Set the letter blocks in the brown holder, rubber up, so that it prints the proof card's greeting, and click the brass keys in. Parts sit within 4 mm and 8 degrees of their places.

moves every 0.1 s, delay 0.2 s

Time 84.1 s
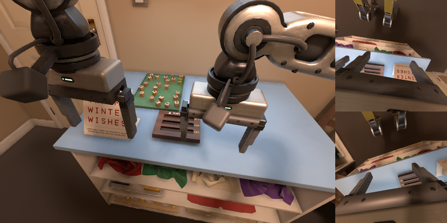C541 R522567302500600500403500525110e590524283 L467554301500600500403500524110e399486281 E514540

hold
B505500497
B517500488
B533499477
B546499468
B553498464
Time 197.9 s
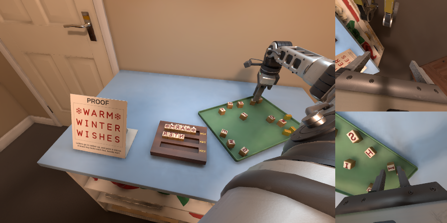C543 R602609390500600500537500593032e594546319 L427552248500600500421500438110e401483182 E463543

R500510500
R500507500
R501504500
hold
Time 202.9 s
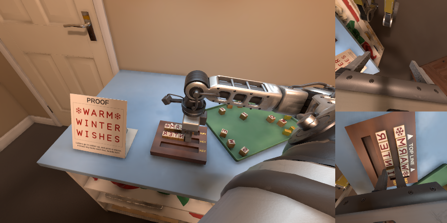C543 R519609333500600500519500598021e590559318 L427552248500600500421500438110e402483182 E463543

R498505500
R499504500
hold
hold
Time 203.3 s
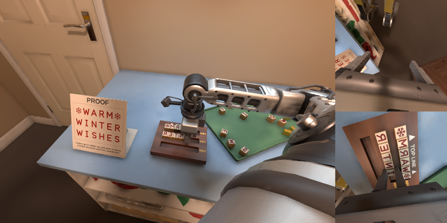C543 R518611333500600500519500598021e589560317 L427552248500600500421500438110e402483182 E463543

R500501500500500500515
R500501500500500500507
hold
hold
R500499500
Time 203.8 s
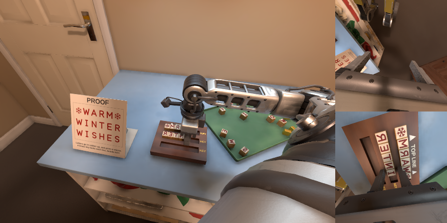C543 R518612333500600500519500598028e589560317 L427552248500600500421500438110e402483182 E463543

R500496500
R500492501
R500486501
R501482500500500500504
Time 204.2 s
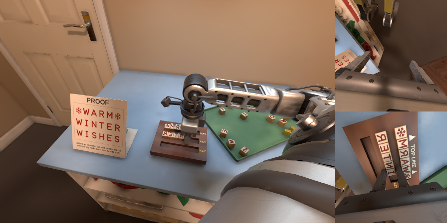C543 R518610333500600500519500598028e589560318 L427552248500600500421500438110e402483182 E463543

R507485501500498500500
R516491503500497499500
R526496506499496500500
R534499508499494500500
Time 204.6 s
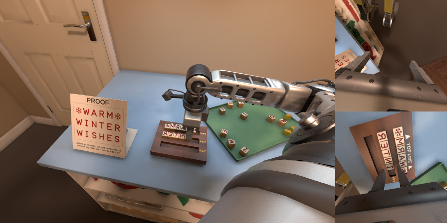C543 R522604334500600500516500599032e592554318 L427552248500600500421500438110e402483182 E463543

R537500508500493500500
R537499508500493500500e508414490
R539499509500493500500e501429486
R545499512500493500500
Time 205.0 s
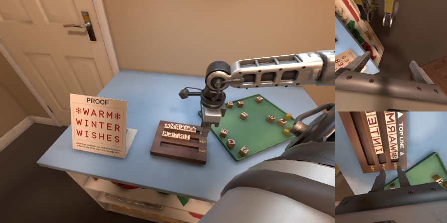C543 R537604337500600500506500600032e600522314 L427552248500600500421500438110e401483182 E463543

R552499512500491500500
R555500513500490500500
R556500513500490500500
R556500512500490500500e502484485
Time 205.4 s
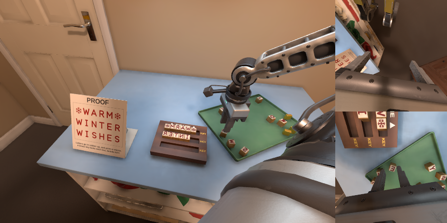C543 R558603342500600500494500600032e600502306 L427552248500600500421500438110e402483182 E463543

R556500512500490500500
R556500513500490500500
R556500513500490500500
R556500512500489499500
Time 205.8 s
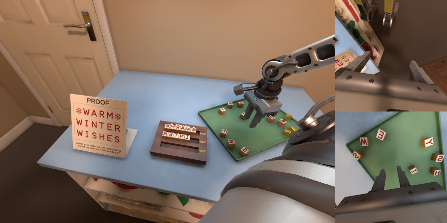C543 R583604348499600500480500598032e602499300 L427552248500600500421500438110e401483182 E463543

R556501512500489499500
R553502511500490500500
R548503510500491500500
R536504508500493499500
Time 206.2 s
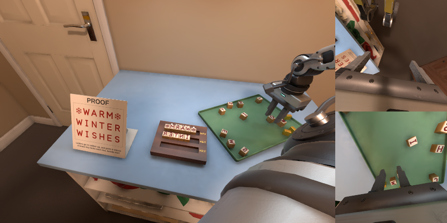C543 R607604354499600500466500594032e606504297 L427552248500600500421500438110e401483182 E463543

R522505505500496499500
R510504502
R503502501
R501501501
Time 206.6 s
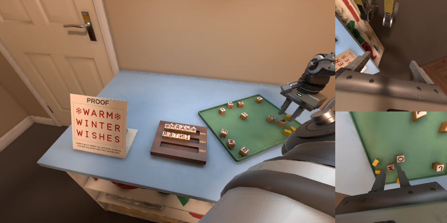C543 R618606356500600500459500591032e607509299 L427552248500600500421500438110e401483182 E463543

hold
R500501500
hold
hold
R499502499500499500500
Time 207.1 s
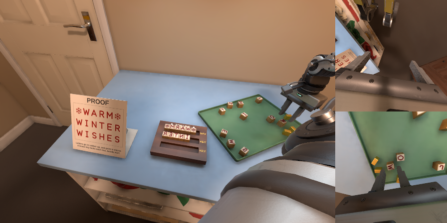C543 R618606356500600500459500591032e607509299 L427552248500600500421500438110e401483182 E463543

R500506499
R500509499
R500512500
R500512501
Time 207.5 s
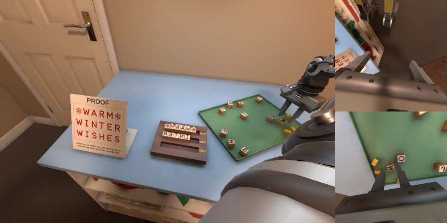C543 R618609356500600500459500591032e607510300 L427552248500600500421500438110e402483182 E463543

R500511500
R500508500
R500505500
hold
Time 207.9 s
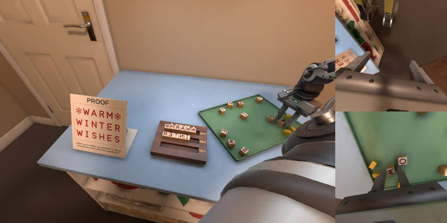C543 R618613356500600500459500591032e607513301 L427552248500600500421500438110e401483182 E463543

hold
R500500500500500500480
hold
hold
